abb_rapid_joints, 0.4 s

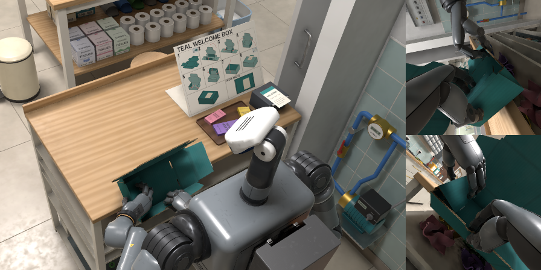R joints -19 27 -53 105 -92 -40 97, 384 -15 -2, 66 6 -75, 72 23 66, 0, tips 17 40 123, 24 55 124, 6 52 124, -13 48 120. L joints -18 48 -35 131 35 -12 -76, 439 99 62, 88 -15 -46, 9 98 -15, 47, tips 17 -22 123, 27 -88 125, 6 -83 123, -15 -76 121. Torso joints 746. Base. Camera -358 536 1357, 51 -45 -73, -57 -81 10
T_ROB_R: MoveAbsJ [-19.0,26.8,-52.9,104.6,-91.7,-39.6,97.1], vmax, fine, tool0;
T_ROB_R: g_MoveTo 0.0;
T_ROB_R: Set_thumb [16.7,39.9,122.9];
T_ROB_R: Set_index [24.2,54.7,123.7];
T_ROB_R: Set_middle [5.6,52.4,123.7];
T_ROB_R: Set_ring [-12.7,48.0,120.0];
T_ROB_L: MoveAbsJ [-17.9,48.2,-34.6,131.5,35.5,-12.2,-75.9], vmax, fine, tool0;
T_ROB_L: g_MoveTo 46.8;
T_ROB_L: Set_thumb [17.1,-22.3,122.8];
T_ROB_L: Set_index [27.3,-88.0,124.6];
T_ROB_L: Set_middle [5.6,-83.2,123.1];
T_ROB_L: Set_ring [-15.1,-75.6,121.2];
Set_torso [746.0];
Set_base [0.0,0.0,0.0];

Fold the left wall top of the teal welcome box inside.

T_ROB_R: MoveAbsJ [-18.9,26.8,-52.8,104.4,-91.4,-39.5,96.9], vmax, fine, tool0;
T_ROB_R: Set_thumb [22.6,76.8,102.0];
T_ROB_R: Set_index [22.2,34.5,113.7];
T_ROB_R: Set_middle [5.6,42.4,118.6];
T_ROB_R: Set_ring [-12.7,45.1,118.9];
T_ROB_L: MoveAbsJ [-15.9,53.3,-36.0,130.4,39.3,-8.5,-75.8], vmax, fine, tool0;
T_ROB_L: g_MoveTo 33.5;
T_ROB_L: Set_thumb [17.1,-22.9,122.7];
T_ROB_L: Set_index [26.9,-77.7,124.6];
T_ROB_L: Set_middle [5.6,-78.0,124.7];
T_ROB_L: Set_ring [-15.3,-75.6,121.2];
Set_torso [744.8];
